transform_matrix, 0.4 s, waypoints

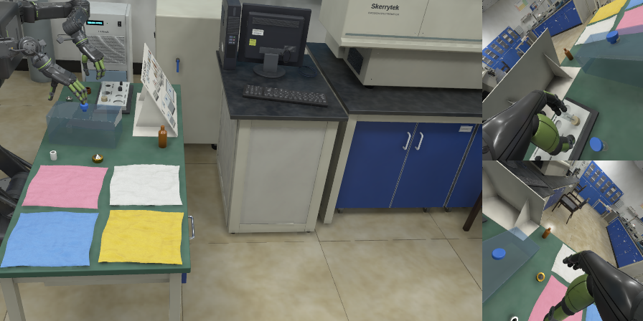R 385 -420 1066, 0 0 -100, 100 0 0, 96, tips 15 -12 123, 21 106 124, 4 106 125, -13 107 122, -28 104 102. L 406 30 960, 1 0 -100, -86 50 -1, 46, tips 15 -16 124, 24 -77 125, 6 -78 125, -10 -40 66, -21 -39 60. Base. Camera 766 -2099 1918, 14 83 -55, 99 -10 9
right matrix: 0.001 1.000 -0.002 0.385 1.000 -0.001 0.002 -0.420 0.002 -0.002 -1.000 1.066; gripper: 0.096; thumb: 0.015 -0.012 0.123; index: 0.021 0.106 0.124; middle: 0.004 0.106 0.125; ring: -0.013 0.107 0.122; little: -0.028 0.104 0.102
left matrix: -0.505 -0.863 0.012 0.406 -0.863 0.505 -0.005 0.030 -0.002 -0.013 -1.000 0.960; gripper: 0.046; thumb: 0.015 -0.016 0.124; index: 0.024 -0.077 0.125; middle: 0.006 -0.078 0.125; ring: -0.010 -0.040 0.066; little: -0.021 -0.039 0.060
base: 0.000 0.000 0.000

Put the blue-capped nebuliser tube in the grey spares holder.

right matrix: 0.001 1.000 -0.001 0.385 1.000 -0.001 0.001 -0.421 0.001 -0.001 -1.000 1.066
left matrix: -0.505 -0.863 0.009 0.365 -0.863 0.505 -0.002 0.034 -0.002 -0.009 -1.000 0.940; gripper: 0.047; ring: -0.010 -0.041 0.066; little: -0.021 -0.039 0.059
